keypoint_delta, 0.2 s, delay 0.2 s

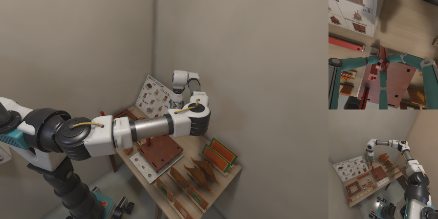R 117 786 763, 1 100 1, 50 0 -87, 19, tips 0 -15 198, 14 8 199, -14 8 199. Base. Camera 1037, 5 69 72, 100 -7 0

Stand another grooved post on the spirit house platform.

R530507438497500472505499530t500505499i485495495m515495495 B500500500
